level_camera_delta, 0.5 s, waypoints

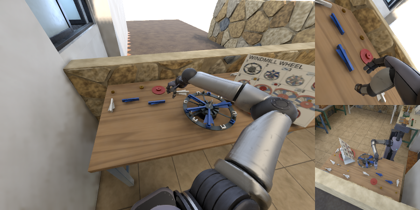R 84 423 505, -3 100 0, -44 -1 90, 38, tips 13 14 104, 20 64 105, 6 65 105, -9 34 55. Base. Head -26 46. Camera 536, 0 72 70, 100 0 0

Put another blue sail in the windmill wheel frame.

R440544539500533497500t500499500i500500500r500500500 B500500500 E500500
